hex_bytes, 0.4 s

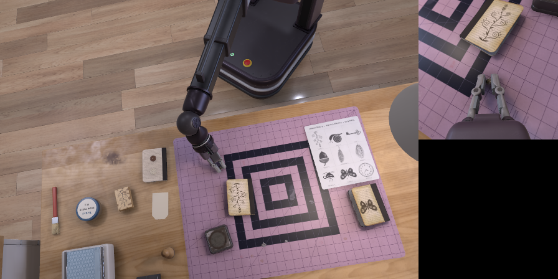R -88 1044 252, 41 75 -52, -78 0 -62, 10. Camera 1061, -11 94 32, 99 12 0

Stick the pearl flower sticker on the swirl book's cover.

83D8067BD8068B0807DF8
